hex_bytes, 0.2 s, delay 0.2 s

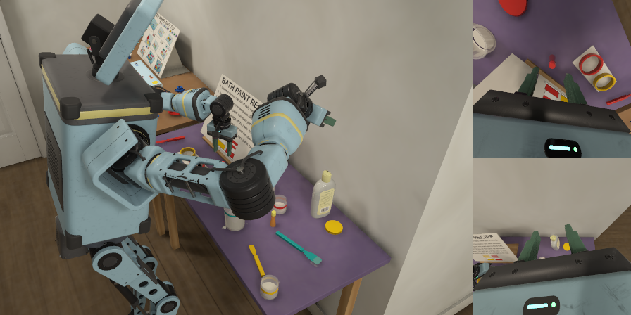R 253 640 1026, 62 58 53, 66 -2 -75, 50. L -54 998 1350, 0 100 0, -88 0 47, 50. Base. Camera 1127, 0 61 79, 100 0 0

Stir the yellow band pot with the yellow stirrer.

8008008008008008008C88008008008008008008B97F87E5801
